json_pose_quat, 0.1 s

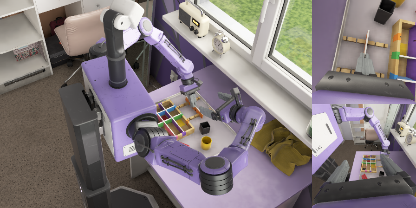R 382 -139 1185, -20 91 -37, 96 26 11, 94. L 532 200 779, 4 -50 -86, -100 -9 0, 3. Base. Camera -276 -964 2276, 31 61 -73, 90 -44 1
{"right": {"position": [0.382, -0.139, 1.185], "rotation": [0.416, -0.479, -0.676, -0.375], "gripper": 0.094}, "left": {"position": [0.532, 0.200, 0.779], "rotation": [0.176, 0.712, -0.651, 0.192], "gripper": 0.003}, "base": [0.000, 0.000, 0.000]}

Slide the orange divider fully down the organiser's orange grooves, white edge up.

{"left": {"position": [0.532, 0.200, 0.796], "rotation": [0.174, 0.714, -0.651, 0.193], "gripper": 0.000}}
